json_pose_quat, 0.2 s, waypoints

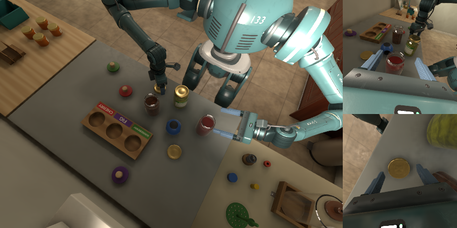R 320 -201 895, -1 3 -100, 64 77 2, 86. L 390 131 1013, 11 -94 -33, -99 -11 -4, 88. Base. Camera 686 62 1571, -35 -18 -92, -52 85 4
{"right": {"position": [0.320, -0.201, 0.895], "rotation": [0.011, -0.337, -0.941, -0.013], "gripper": 0.086}, "left": {"position": [0.390, 0.131, 1.013], "rotation": [0.376, 0.599, -0.552, 0.442], "gripper": 0.088}, "base": [0.000, 0.000, 0.000]}

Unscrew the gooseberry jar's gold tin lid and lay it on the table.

{"right": {"position": [0.319, -0.195, 0.914], "rotation": [0.052, -0.377, -0.923, -0.063]}, "left": {"position": [0.384, 0.111, 1.018], "rotation": [0.343, 0.589, -0.610, 0.405]}}
